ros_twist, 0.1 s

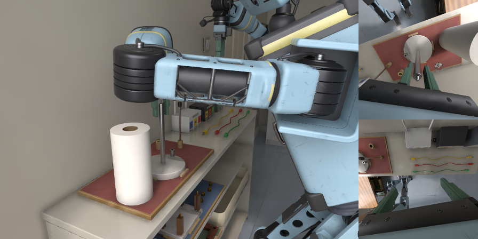R 324 -380 365, 0 0 -100, 0 -100 0, 110. L 450 51 215, 0 0 -100, 67 74 0, 27. Base. Camera 168 808 446, 27 -91 -30, -96 -28 -1

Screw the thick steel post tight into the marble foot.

right_twist: {linear: {x: 0.000, y: 0.000, z: 0.000}, angular: {x: 0.00, y: 0.00, z: 0.00}}
right_gripper: {position: 0.110}
left_twist: {linear: {x: 0.000, y: 0.000, z: 0.000}, angular: {x: 0.01, y: 0.00, z: 2.23}}
left_gripper: {position: 0.027}
cmd_vel: {linear: {x: 0.000, y: 0.000}, angular: {z: 0.00}}
